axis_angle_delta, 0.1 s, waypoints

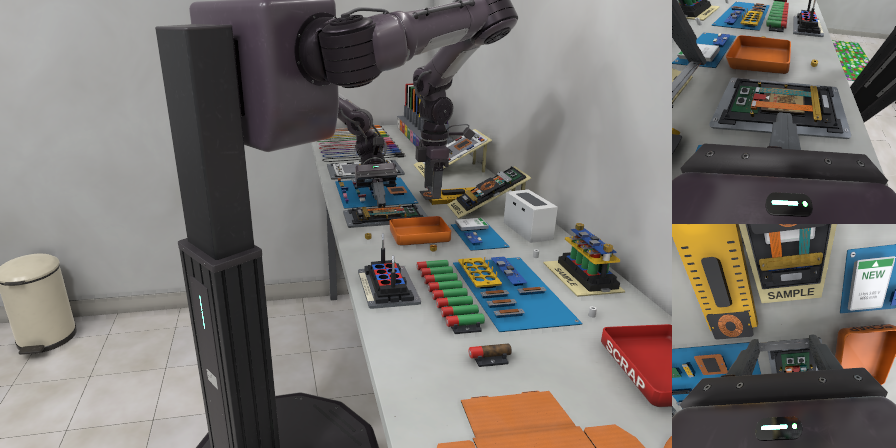R 481 -65 915, -1 0 -100, -56 -83 1, 71. L 389 33 874, -46 -71 -52, -84 55 0, 0. Base. Camera -562 -950 1391, 58 72 -39, 77 -64 -3

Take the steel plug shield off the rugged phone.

right position: 4.9 1.2 0.0; rotation: 0.27 -0.31 0.91 0.5; gripper: 6.1
left position: -1.3 -1.5 -0.8; rotation: -0.68 0.57 -0.46 1.1
base: 0.0 0.0 0.0
